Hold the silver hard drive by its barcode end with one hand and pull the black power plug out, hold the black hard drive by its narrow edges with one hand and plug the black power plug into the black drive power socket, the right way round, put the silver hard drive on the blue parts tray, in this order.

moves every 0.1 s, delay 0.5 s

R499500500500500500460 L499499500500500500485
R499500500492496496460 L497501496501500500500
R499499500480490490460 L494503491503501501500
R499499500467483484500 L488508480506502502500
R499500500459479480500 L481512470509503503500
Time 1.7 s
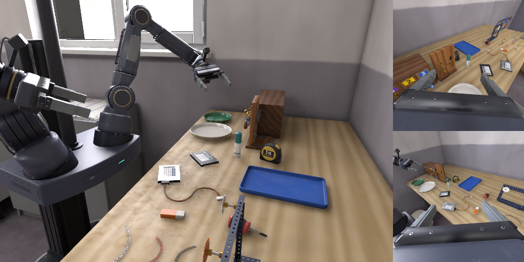C521 R437539399582542539542502409110e341486431 L523557536544545422411509455110e438488553

R499500499454476478460 L476517460512503504500
R499500500452476477462 L473519455514504504500
R499499500452476477500 L472519454514505505500
R499499501453476478500 L471519455514505505500
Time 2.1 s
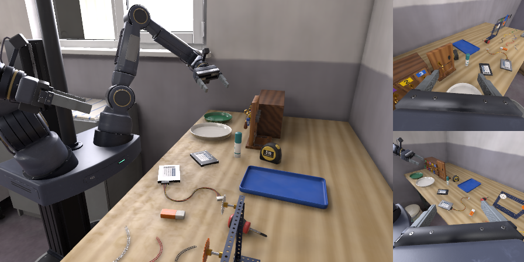C521 R437539399582542539552475418095e340487431 L521559533543548423411509456095e435487552

R500499500452476477500 L470520453514505505500
R500500500453476478500 L471519455514505505500
R500500500453476478500 L472519454514506506500
R499500500453476477500 L472519455514506506500
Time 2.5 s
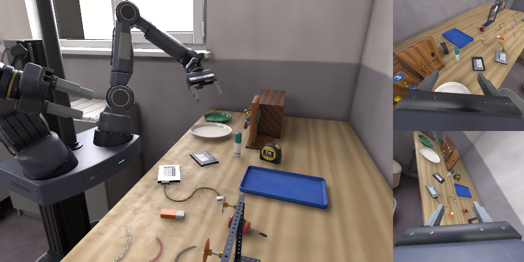C521 R437539399582542539553419474070e338487430 L510566515535564431408511463095e426485549

R499500500453476477500 L471519455513505506500
R499500500452476477500 L470519454513506506500
R500499500452476478500 L471519454513506506500
R500500500453476478500 L473518456513505506500
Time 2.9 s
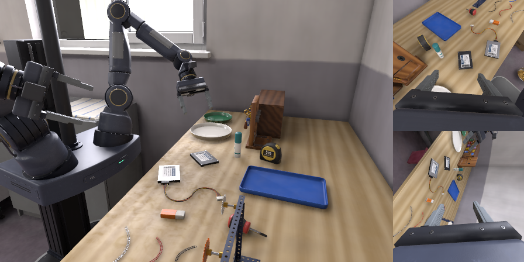C521 R437539399582542539521415548063e336489428 L499575496525579444404511472095e423485550

R501501501463481483500 L474520457512505506500
R503505503479489493500 L476523459511505506500
R507510506489493501500 L482527467508503505500
R512515508490493504500 L488532475505502503500e531509459
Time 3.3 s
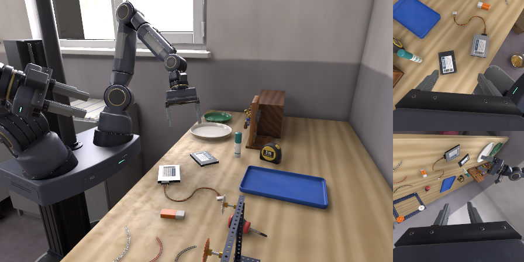C521 R437539399582542539476463590042e334490426 L487583477514590458402507483095e436487551

R515520510488491506500 L494530484503501501500e515504463
R517523512486490507500 L497523491e506501472
R517524513485489507500 L499512497e502501487
R517523513485488507500 Le501500495
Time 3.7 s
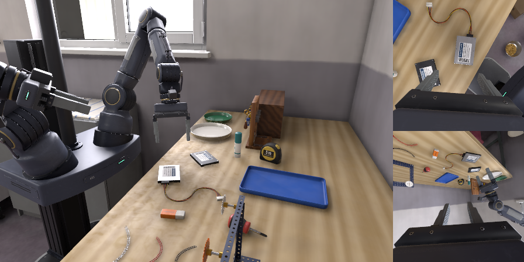C521 R438541400580545540455502589042e334490424 L477592460504596472400501490095e459493540

R517523512486487507500
R518523512487487507500 L500499500
R517524512487487507500
R517523512488486508500
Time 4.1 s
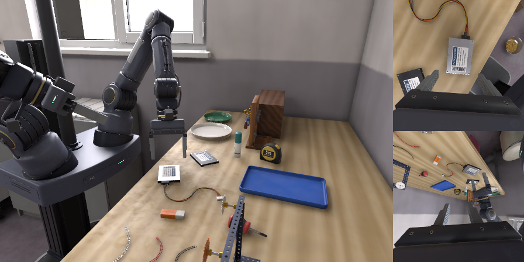C521 R445550404569560540442513580042e342488419 L476602455503597475400500491095e463494528

R517523512488485508500
R517523512489485507500
R517523512490485507500
R517523512490485508500
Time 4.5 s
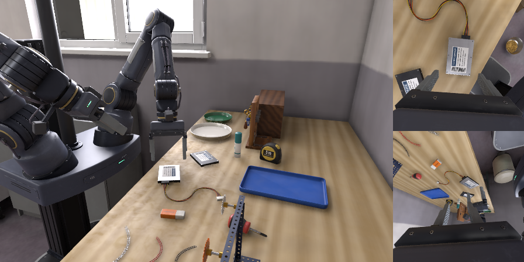C521 R453560409555574539426521565042e354486413 L476603455503597475400500491095e463494528

R517523511490484508500
R516522511491484508500
R516523511492483508500
R516523512493483508500
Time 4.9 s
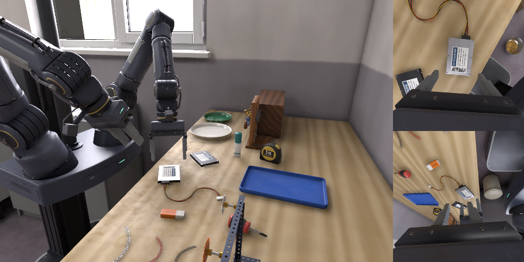C521 R460570414538585537412520544042e369486409 L476602455503597475400501491095e463494528

R516525512494483508500
R516528513495484508500
R513533514496486507500
R509536513497490505500
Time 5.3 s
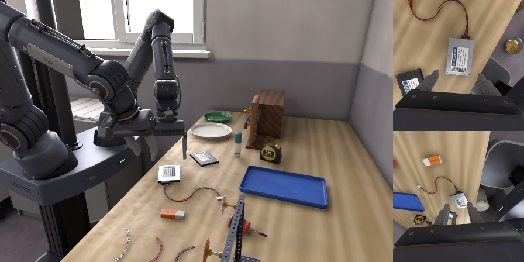C521 R467580418519593532403513520042e387489407 L476602455503597475400501491095e463494528

R504532510498494502500
R501524507
R499513504
hold
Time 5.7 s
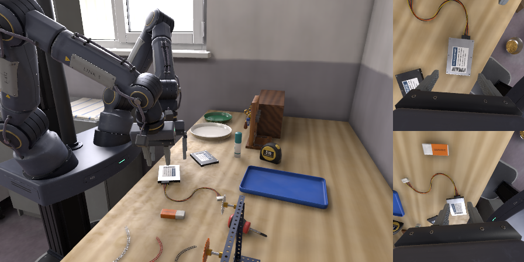C521 R474592423501596528400502496042e406495408 L476602455503597475400501491095e463494528

hold
hold
hold
hold
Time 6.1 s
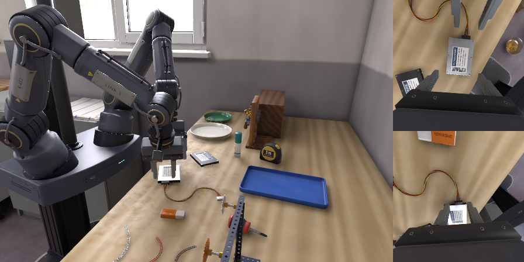C521 R475602426498597526400500491042e413499409 L476602455503597475400500491095e463494528

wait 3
L499499501
L498499501
hold
hold
R499499501 L499500500
R499503502 L499503499
R499507504 L499508498500501500500
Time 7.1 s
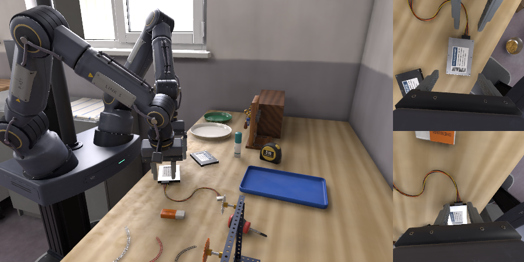C521 R475603426498597526400500491042e413499409 L476602455503597475400500491095e463494528

R499512505 L500512497
R499514506500501500500 L500514496
R499513505 L500513496
R499510503 L499509498
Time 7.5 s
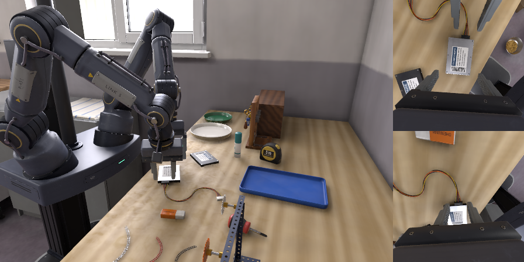C521 R475603427498597526400501491042e413499409 L475603455503597475400500491095e463494528

L499504499
L499501500
hold
hold
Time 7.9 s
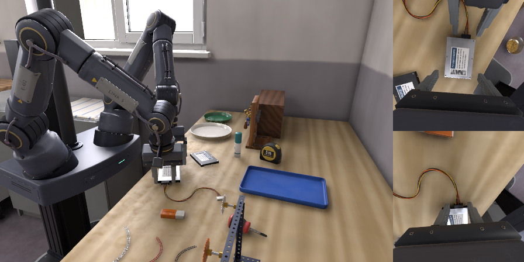C521 R475608429498597526400500492042e416501409 L476608454502597475400500492095e465495522

R499500500500500500460 L499499500500500500460
R499500500500500500460 L499499500500500500460
R499500500500500500460 L499499500500500500460
hold
R499499501500500500462
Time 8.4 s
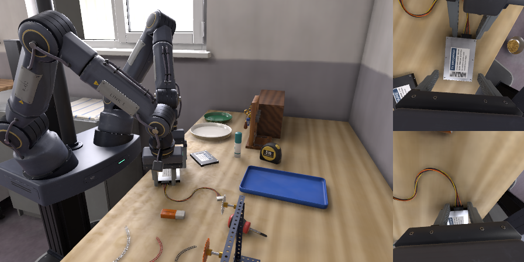C521 R475610429498597526400500492042e417502409 L476610453502597475400500492095e465495521

L500500501500500500460
L499500500500500500490
L499500500500500500490
L499500500500500500490
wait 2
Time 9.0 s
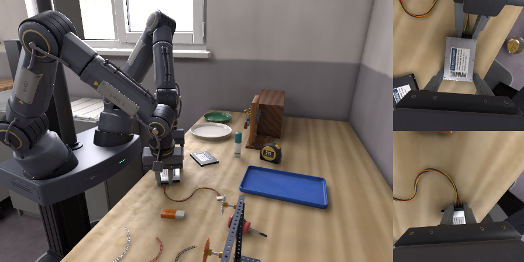C521 R475610429498597526400500492023e417502409 L476610453502597475400500492069e465495521

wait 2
R500499497
R500499493
R500499489
R500500486
R501500485
R501500487
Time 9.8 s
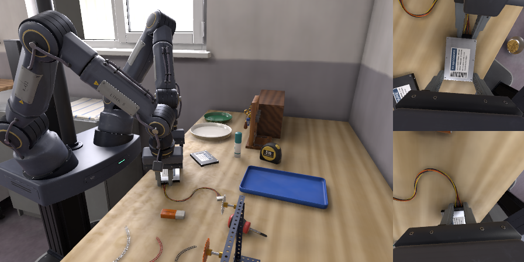C521 R475610429498597526400500492023e417502409 L476610453502597474400500492069e465495521

R500499495
R499499498
hold
R499500500
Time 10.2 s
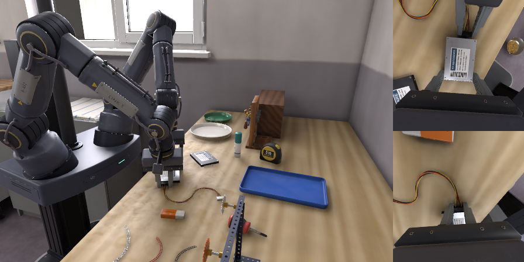C521 R475610424498596527400500492023e416503407 L476610453502597475400500492069e465495521

hold
hold
L499500501500500500511
hold
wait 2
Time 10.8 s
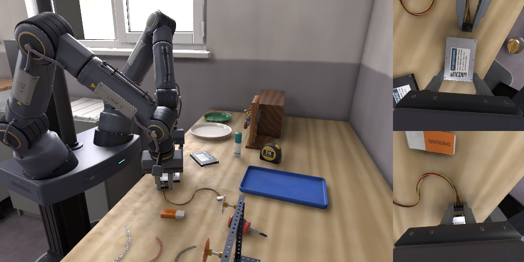C521 R476610423498597526400500492023e416503406 L476610453502597475400500492069e465495521

R499496500 L500495500500500500515
R499490500 L499489499e492495503
R503482504500499500500 L502479503500499500500e482489508
R510475509500497500500 L507468509500497500500e473484515
R521477518499494500500 L517468520500493500500e475486522
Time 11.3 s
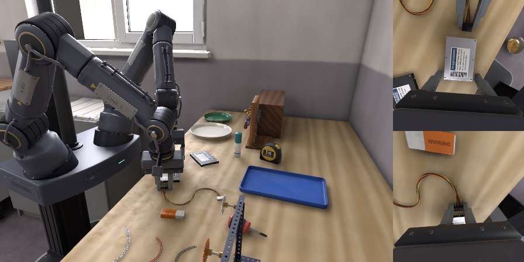C521 R476610423498596526400500492023e416503406 L476610453502597475400500492080e465495521

R531488526499490500500 L527481532500488500500
R538498532500488500500 L536493541500485500500
R541500535500488500500 L540497546500483500500
R540500534500488499500 L536501542500484500500
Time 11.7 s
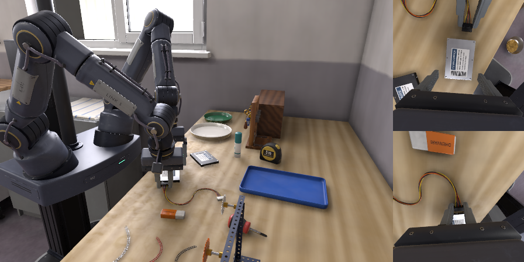C521 R476605424498596526400500491023e415501408 L476604454502597475400500491095e458491524

R540499534500488499500 L531507538500486500500
R538502532500489499500 L523512528500490499500
R534506529500490499500 L512515515500494499500
R525510521501492500500 L503512505
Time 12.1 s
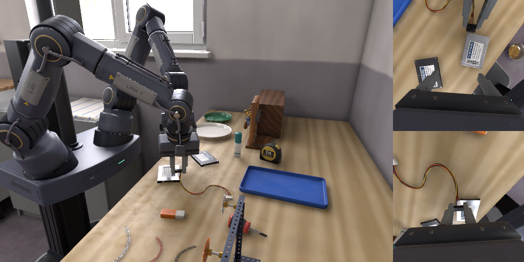C521 R490601435494597525403499477023e427508414 L489597468507597475403500474095e453489534

R513512511 L499506500
R504509503
R500504501500500499500
L499499500
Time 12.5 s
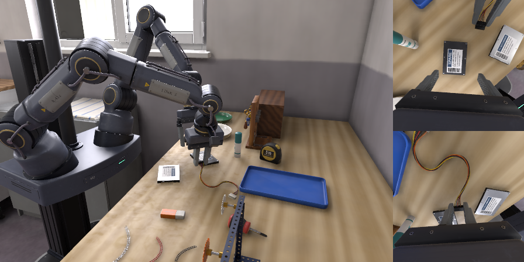C521 R506601448490597523408500462023e440521424 L500600481511597476410500457095e455490537

hold
hold
hold
hold
